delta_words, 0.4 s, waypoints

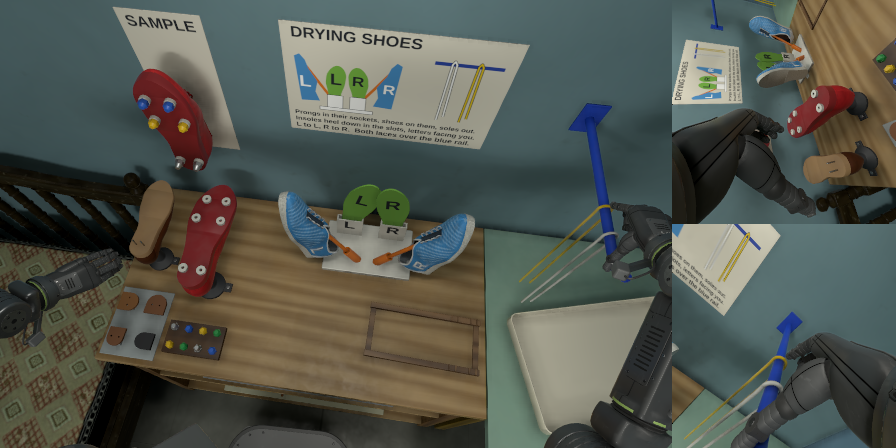R 494 676 347, 4 95 30, 14 -30 94, 76, tips 26 -27 95, 13 88 104, 5 37 63, -8 33 56, -18 33 50. L -507 862 341, -22 77 60, -94 0 -34, 81, tips 12 10 103, 18 -89 104, 3 -90 105, -11 -90 102, -23 -87 86. Base. Camera 1953, 0 88 47, 100 -1 0

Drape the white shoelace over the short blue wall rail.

R right 2 down 1 near 1 tipaway 0 close 17t484507504i500501499m500500500r500500500l500500500 L right 1 tipaway 0i500501500m500500500r500500500
